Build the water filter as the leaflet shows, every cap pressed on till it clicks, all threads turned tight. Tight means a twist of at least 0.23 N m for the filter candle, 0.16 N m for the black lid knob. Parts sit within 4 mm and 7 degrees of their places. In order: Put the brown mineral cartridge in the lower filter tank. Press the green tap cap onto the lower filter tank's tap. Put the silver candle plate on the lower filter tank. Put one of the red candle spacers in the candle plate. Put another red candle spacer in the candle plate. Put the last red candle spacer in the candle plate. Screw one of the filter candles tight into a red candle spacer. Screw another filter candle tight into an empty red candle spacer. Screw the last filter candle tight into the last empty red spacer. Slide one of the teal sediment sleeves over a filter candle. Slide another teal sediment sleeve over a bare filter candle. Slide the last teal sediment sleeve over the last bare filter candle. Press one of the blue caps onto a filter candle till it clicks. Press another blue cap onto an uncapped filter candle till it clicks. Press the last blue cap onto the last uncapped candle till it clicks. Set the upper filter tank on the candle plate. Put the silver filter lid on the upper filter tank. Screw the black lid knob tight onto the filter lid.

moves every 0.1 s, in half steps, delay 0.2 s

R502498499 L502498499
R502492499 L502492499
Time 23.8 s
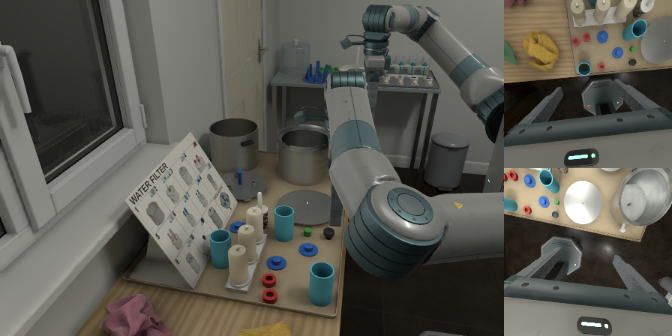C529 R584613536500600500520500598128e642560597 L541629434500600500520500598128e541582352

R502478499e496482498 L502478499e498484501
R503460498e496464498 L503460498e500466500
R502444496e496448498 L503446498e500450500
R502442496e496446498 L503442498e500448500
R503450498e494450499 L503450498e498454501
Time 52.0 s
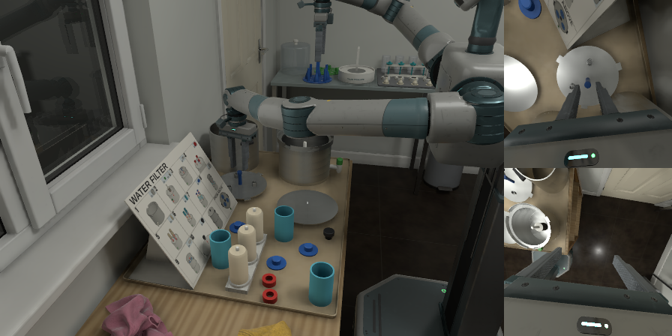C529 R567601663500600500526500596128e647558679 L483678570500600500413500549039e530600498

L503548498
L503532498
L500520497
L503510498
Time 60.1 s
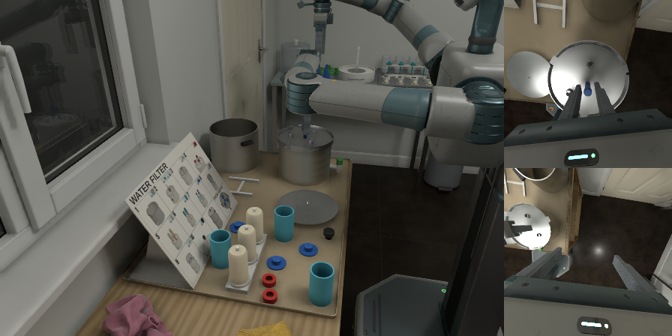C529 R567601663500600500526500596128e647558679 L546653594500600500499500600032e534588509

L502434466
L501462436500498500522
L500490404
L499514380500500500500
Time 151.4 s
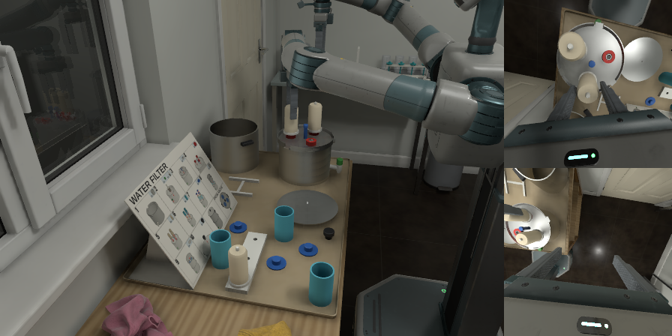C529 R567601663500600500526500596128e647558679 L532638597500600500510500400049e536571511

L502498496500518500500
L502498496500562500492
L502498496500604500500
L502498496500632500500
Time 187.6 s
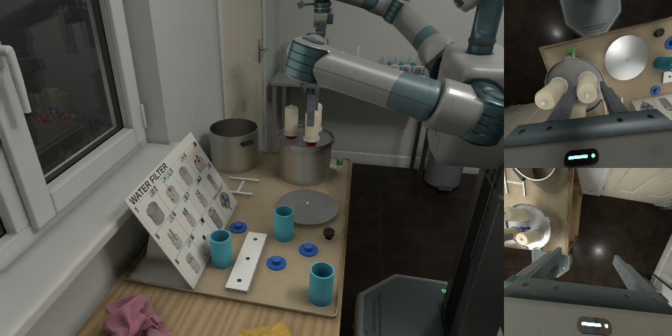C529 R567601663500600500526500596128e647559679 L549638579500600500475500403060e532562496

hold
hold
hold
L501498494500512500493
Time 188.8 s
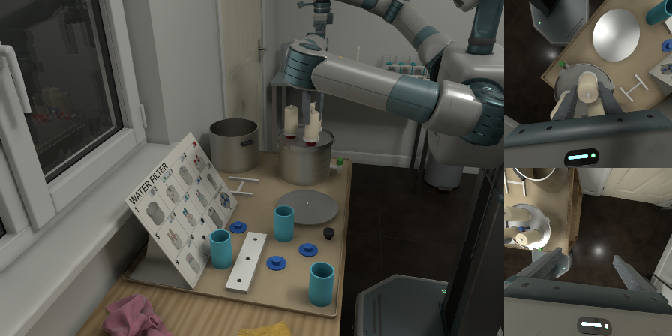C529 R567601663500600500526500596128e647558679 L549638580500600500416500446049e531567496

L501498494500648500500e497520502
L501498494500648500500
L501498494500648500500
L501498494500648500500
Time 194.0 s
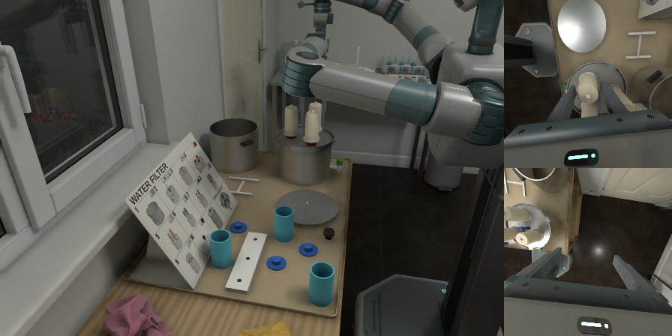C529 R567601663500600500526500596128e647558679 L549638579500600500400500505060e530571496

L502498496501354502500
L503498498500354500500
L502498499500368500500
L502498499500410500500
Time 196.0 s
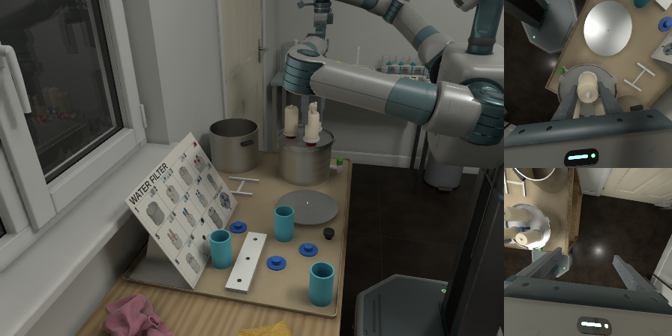C529 R567601663500600500526500596128e647558679 L549638580500600500405500468049e530570496

L501498494500648500500
L501498494500648500500
L501498494500646500500
L501498494500646500500
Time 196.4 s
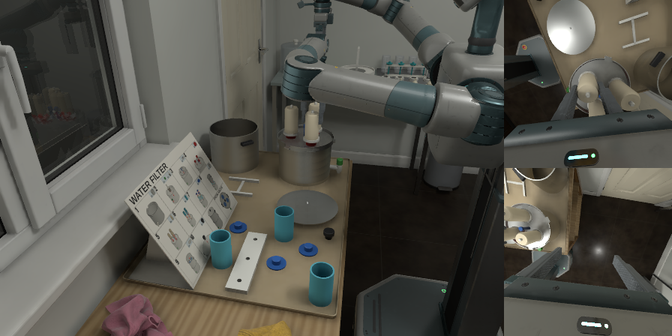C529 R567601663500600500526500596128e647558679 L549638580500600500413500549049e530574496

L501498494498646501500e500512503
L501498494498648501500
L501498494498648501500
L501498494498648501500
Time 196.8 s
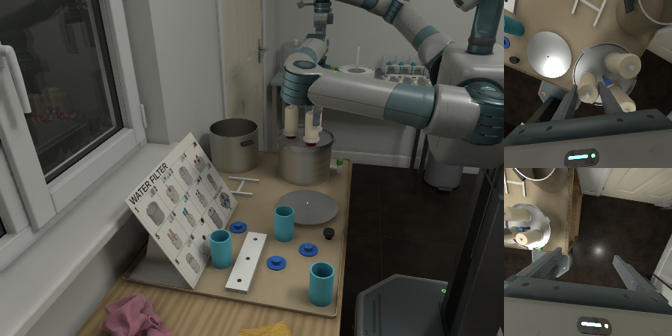C529 R567601663500600500526500596128e647558679 L549638580500600500477500597049e529577497

L499498496498646501500
L499498496498646501500
L499496496498646501500
L501496494500646503500
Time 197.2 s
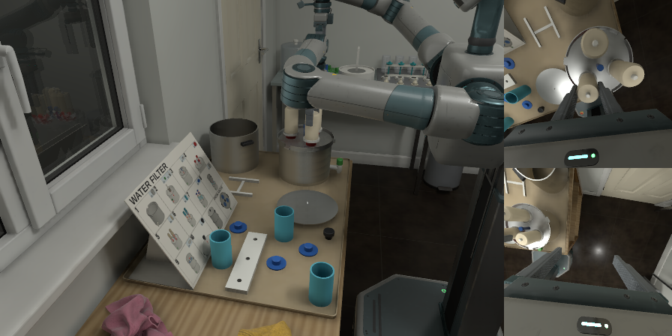C529 R567601663500600500526500596128e647558679 L549638580500600500558500582049e529579497

L501496494500634503500
L502496496500592503500
hold
hold
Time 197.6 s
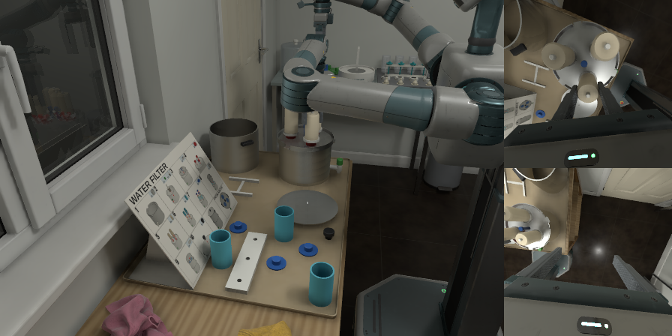C529 R567601663500600500526500596128e647558679 L549638580500600500599500513049e529581497

hold
hold
L502496496501500502511
hold
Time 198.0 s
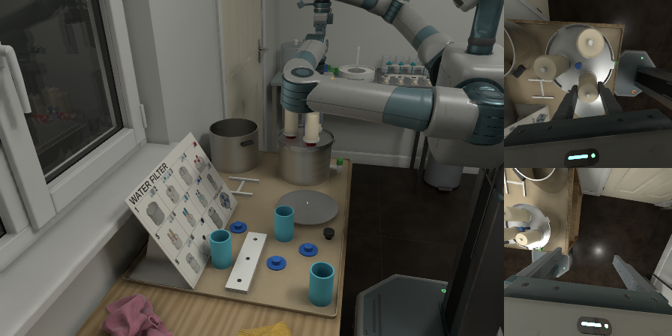C529 R567601663500600500526500596128e647558679 L549638580500600500600500493049e529581497

hold
L500498497
L500500497500498500500
L500500497500468500500
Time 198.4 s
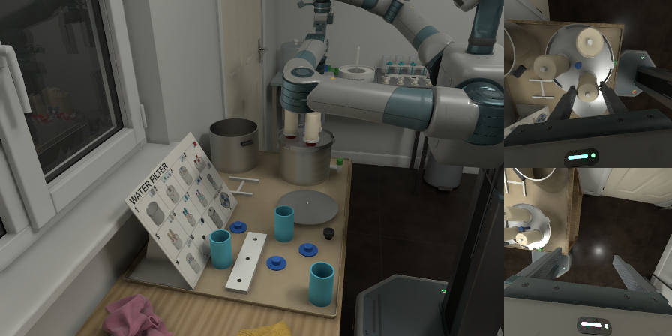C529 R567601663500600500526500596128e647558679 L549638579500600500600500492060e529581497

L502498499500426500500
L502498499500390500500
L502498499500372500500
L502498496500366500500
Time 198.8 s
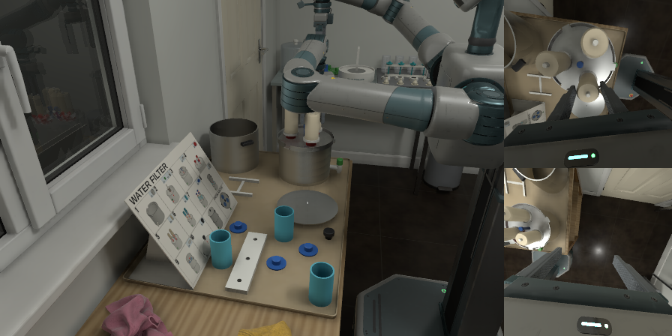C529 R567601663500600500526500596128e647559679 L549638579500600500600500508060e529581497

L502498496500364500500
L502498496500364500500
L502498499500364500500
L502496499500364500500e503482500
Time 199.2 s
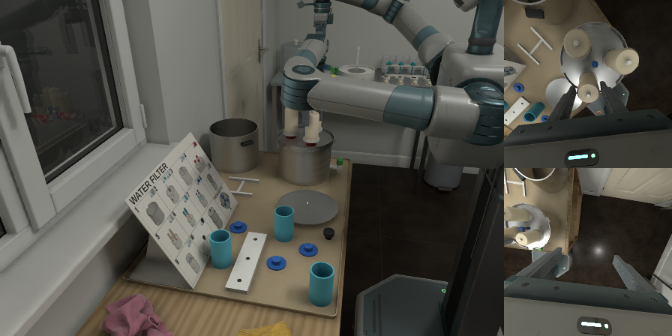C529 R567601663500600500526500596128e647558679 L549638579500600500568500573060e529580497

L502498499501364502500
L502498496501364502500
L502498496503364500500
L502498496502364499500
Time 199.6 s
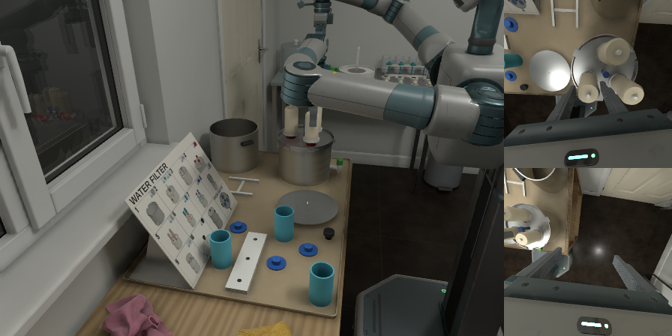C529 R567601663500600500526500596128e647559679 L549638579500600499497501600060e530577497

L502498496502364499500
L502498499500364500500
L502496499500364500500
L502498499501362502500
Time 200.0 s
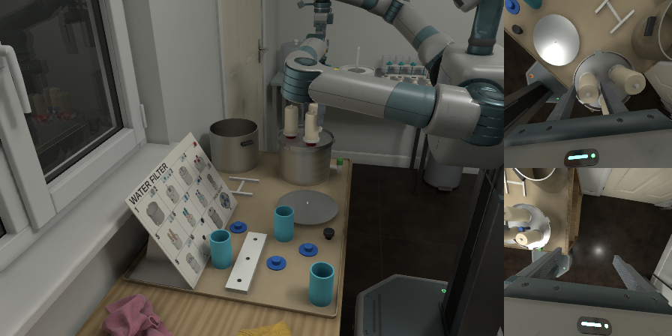C529 R567601663500600500526500596128e647559679 L549638579500600500427500569060e530574496

L502498496501362502500
L502498496501364502500
L500498497502364499500
L500498497502364499500
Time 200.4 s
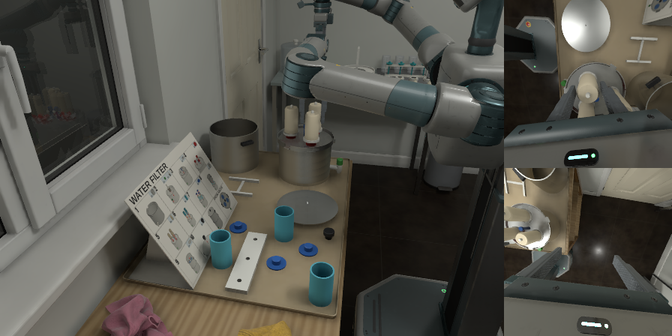C529 R567601663500600500526500596128e647559679 L549638579500600500400500497060e530571496

L500498497502364499500
L502498496500394500500
hold
hold
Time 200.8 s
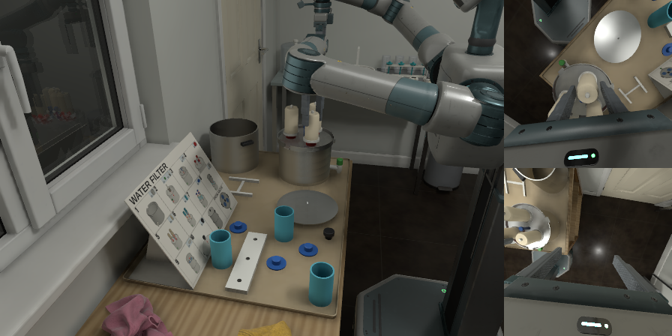C529 R567601663500600500526500596128e647559679 L549638579500600500431500428060e531569496

L502498499500494500483
hold
hold
hold
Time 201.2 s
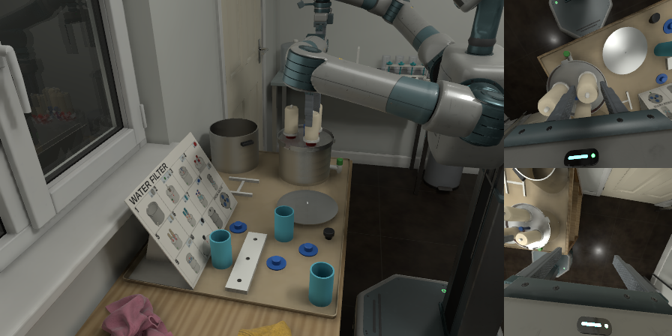C529 R567601663500600500526500596128e647559679 L549638579500600500453500412060e531567496

hold
hold
hold
L502498496501532502493
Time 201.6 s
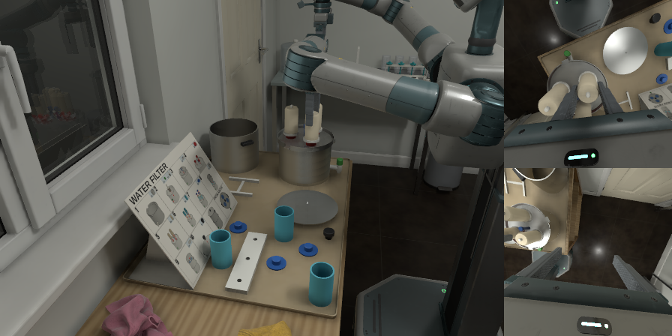C529 R567601663500600500526500596128e647559679 L549638580500600500453500412049e531567496

L502498496501576502500
L502498496500614500500
L502498496500634500500e497518502
L502498496500640500500
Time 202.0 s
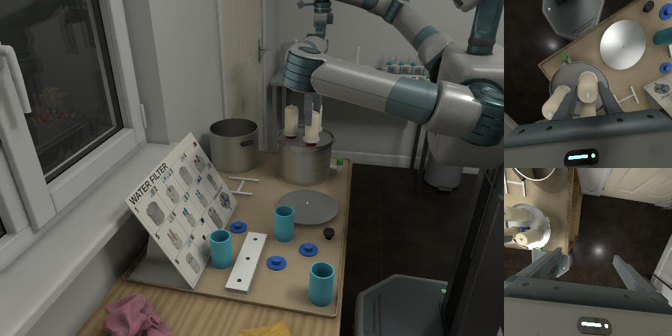C529 R567601663500600500526500596128e647559679 L549638580500600500434500425049e531568496

L501498494500642500500
L501498494500642500500
L501498494500642500500
L501498494500642500500
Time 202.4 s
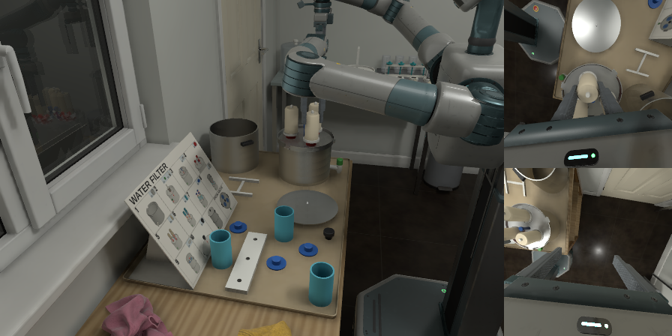C529 R567601663500600500526500596128e647558679 L549638580500600500400500494049e530571496

L501498494500642500500
L501498494500642500500
L501498494500642500500
L501498494500642500500
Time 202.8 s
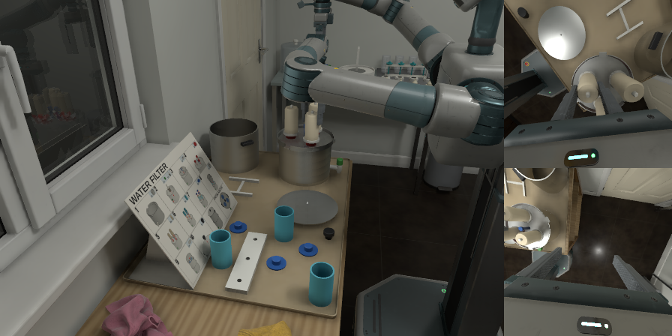C529 R567601663500600500526500596128e647558679 L549638580500600500427500569049e530574497

L502498496500642500500
L502498496500642500500
L502498496500642500500
L501498494500642500500
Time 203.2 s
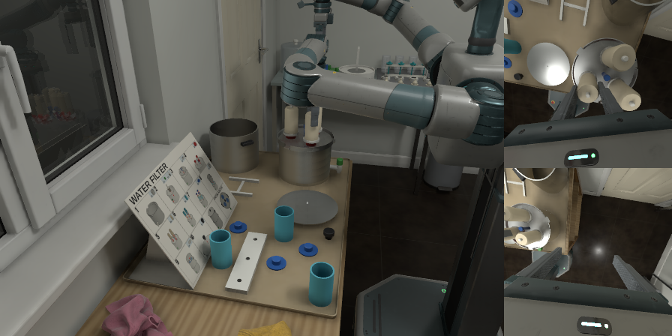C529 R567601663500600500526500596128e647558679 L549638580500600500500500600049e529577497

L501498494500642500500
L501498494500642500500
L502498496500640500500
L502498496500610500500
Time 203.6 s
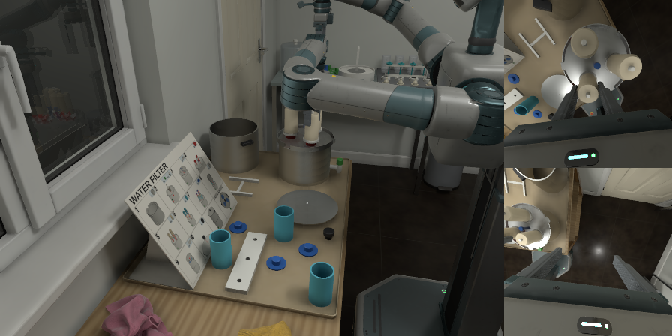C529 R567601663500600500526500596128e647558679 L549638580500600500572500569049e529580497

L502498496500566500500
hold
hold
hold
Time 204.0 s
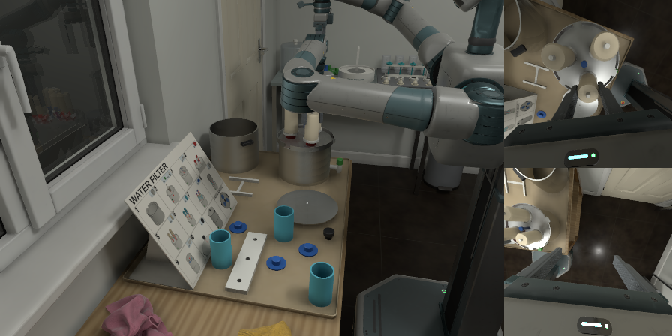C529 R567601663500600500526500596128e647558679 L549638580500600500598500520049e529581497

hold
L502498496500504500511
hold
hold
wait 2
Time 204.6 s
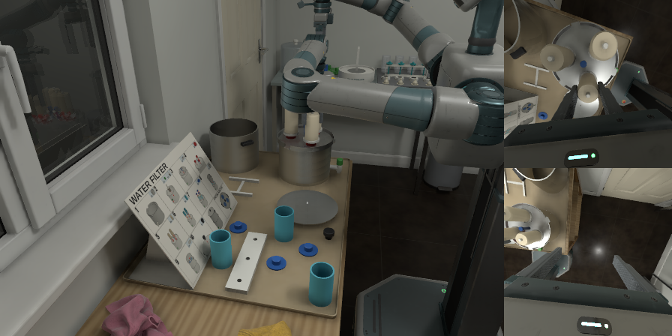C529 R567601663500600500526500596128e647558679 L549638580500600500598500518052e529581497

hold
L500494497
L500480497
L502458496
L502430496
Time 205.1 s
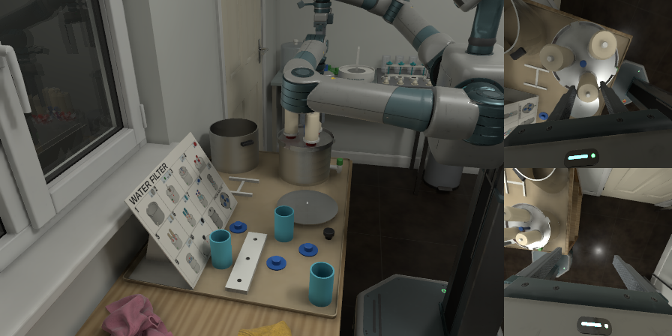C529 R567601663500600500526500596128e647559679 L549638579500600500599500517060e529581497

L500414490
L494418472500498500500
L484440449500492500515
L475472424500480500500
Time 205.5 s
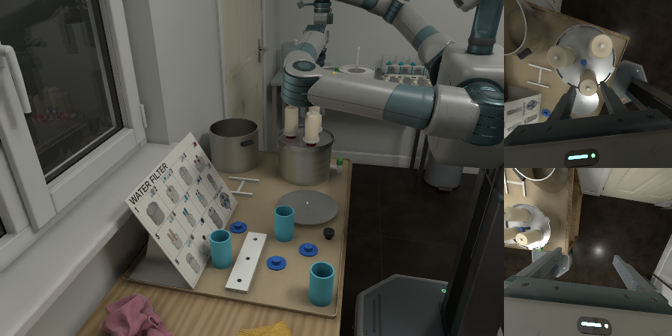C529 R567601663500600500526500596128e647559679 L549629579500600500599500517060e530576497

L468498409500468500500e477498414
L468516409500458500500
L472524418500454500500
L477528430500452500500
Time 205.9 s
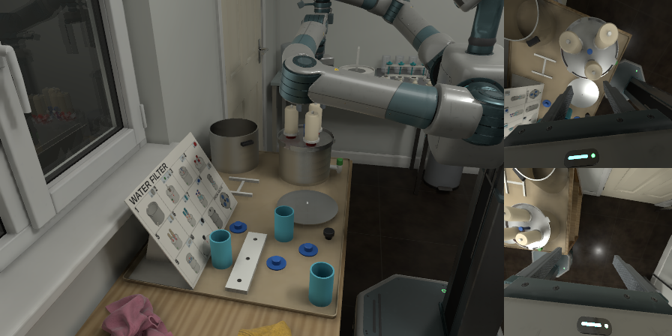C529 R567601663500600500526500596128e647558679 L545623569500600500597500526075e527572487

L480530437500450500500
L481530439500450500500
L480530437499450498500
L480530437499452498500
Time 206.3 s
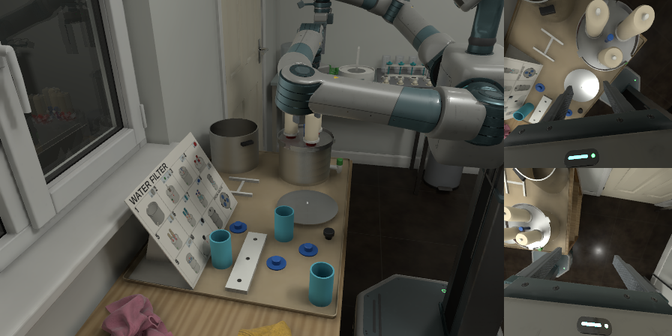C529 R567601663500600500526500596128e647558679 L541627557500600501586500551075e525574474

L480532437500452500500
L481532439500452500500
L479532440500452500500
L479530440500452500500
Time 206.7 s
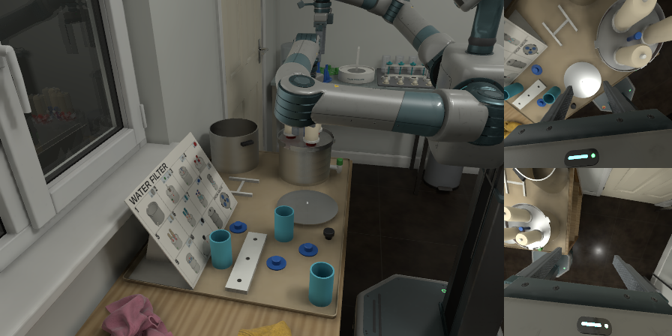C529 R567601663500600500526500596128e647559679 L537633547500600500568500573075e524577464

L479530440500452500500
L481530439500450500500e505510441
L481530439500450500500e506512442
L481530439500450500500
